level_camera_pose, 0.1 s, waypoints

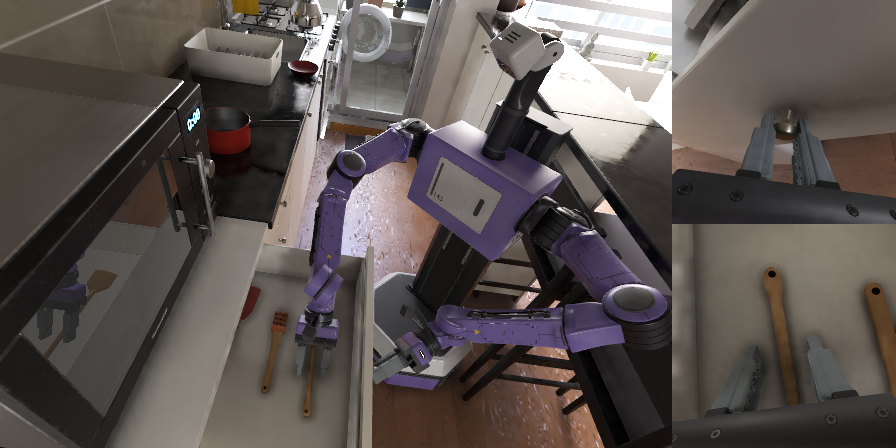R 40 837 367, -4 82 -57, -100 0 8, 46. L 184 792 346, -82 40 -41, 3 75 66, 21. Camera 856, 8 69 72, 99 -12 0
R510709342496582443400500508046 L546698336418540459503575566021

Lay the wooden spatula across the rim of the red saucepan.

R510709342496581442400500507000 L546698337418539459504575566000
